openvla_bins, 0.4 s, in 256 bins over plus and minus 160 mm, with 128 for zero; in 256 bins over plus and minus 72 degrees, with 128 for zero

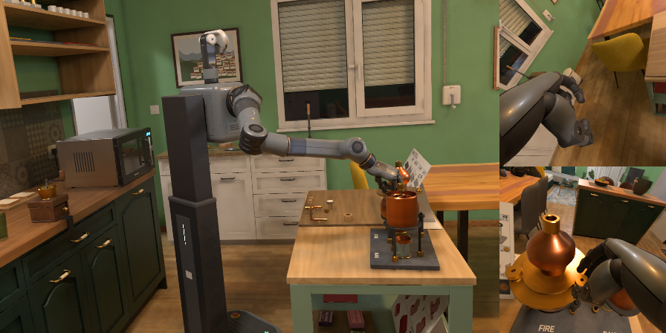R 513 84 1702, 27 80 54, 88 3 -48, 26, tips 17 26 123, 25 68 125, 6 68 124, -13 40 64. L -18 -223 2627, 8 98 20, -81 18 -56, 17, tips 17 -23 108, 26 -69 109, 6 -44 75, -13 -40 67. Base. Camera 1464, -8 -98 -20

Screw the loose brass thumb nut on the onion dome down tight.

127 131 127 125 89 119 72 128 127 128 128 128 128 128 128 128 128 128 129 128 128 128 128 128 128 45 128 128 128 128 128 128 128 128 128 128 128 128 128 128 128
